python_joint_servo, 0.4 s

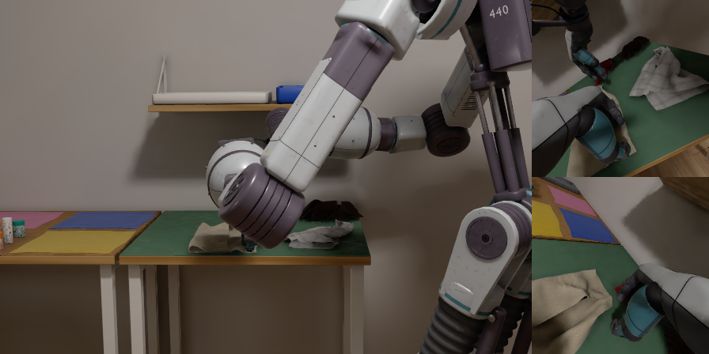R joints 53 29 -62 100 12 -84 72, 691 -59 823, 0 0 -100, 97 -24 0, 39, tips 21 28 153, 29 87 154, 6 87 154. L joints 24 36 -34 113 41 -61 -7, 537 106 781, 0 0 -100, -67 74 0, 38, tips 21 -29 153, 30 -87 154, 6 -88 154. Torso joints 540. Base. Camera -784 1398 1202, 69 -71 -14, -72 -70 -1
right.servo_j([0.923, 0.500, -1.083, 1.746, 0.216, -1.459, 1.263])
right.gripper.move(0.039)
right.move_thumb(0.021, 0.028, 0.153)
right.move_index(0.029, 0.087, 0.154)
right.move_middle(0.006, 0.087, 0.154)
left.servo_j([0.411, 0.637, -0.599, 1.974, 0.708, -1.068, -0.129])
left.gripper.move(0.038)
left.move_thumb(0.021, -0.029, 0.153)
left.move_index(0.030, -0.087, 0.154)
left.move_middle(0.006, -0.088, 0.154)
torso.move(0.540)
base.move(0.000, 0.000, 0.000)

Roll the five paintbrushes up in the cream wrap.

right.servo_j([0.925, 0.500, -1.082, 1.746, 0.216, -1.459, 1.262])
right.move_index(0.029, 0.088, 0.154)
right.move_middle(0.006, 0.087, 0.155)
left.servo_j([0.410, 0.635, -0.599, 1.968, 0.708, -1.061, -0.132])
left.gripper.move(0.026)
left.move_thumb(0.021, -0.036, 0.153)
left.move_index(0.030, -0.080, 0.154)
left.move_middle(0.006, -0.083, 0.154)
